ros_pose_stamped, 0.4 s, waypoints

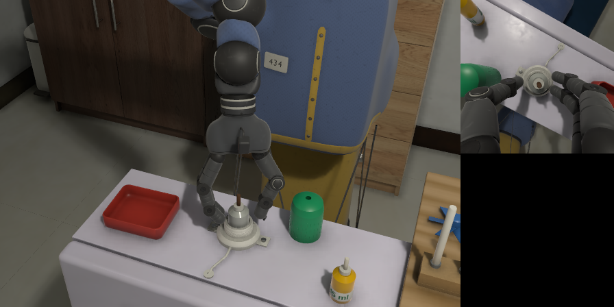R 684 44 980, 32 14 -94, 40 -92 0, 52, tips 0 -38 176, 15 37 178, -15 37 178. Camera 1391 300 1671, -75 -29 -60, -36 93 0
pose: {position: {x: 0.6839, y: 0.0441, z: 0.9800}, orientation: {x: -0.964, y: -0.201, z: -0.172, w: 0.035}}
gripper: {position: 0.0523}
thumb: {thumb_x: 0.0000, thumb_y: -0.0382, thumb_z: 0.1763}
index: {index_x: 0.0152, index_y: 0.0366, index_z: 0.1781}
middle: {middle_x: -0.0152, middle_y: 0.0366, middle_z: 0.1779}

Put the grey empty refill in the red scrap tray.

pose: {position: {x: 0.6840, y: 0.0440, z: 0.9800}, orientation: {x: -0.964, y: -0.201, z: -0.172, w: 0.035}}
gripper: {position: 0.0393}
thumb: {thumb_x: 0.0000, thumb_y: -0.0321, thumb_z: 0.1763}
index: {index_x: 0.0152, index_y: 0.0287, index_z: 0.1781}
middle: {middle_x: -0.0152, middle_y: 0.0288, middle_z: 0.1779}
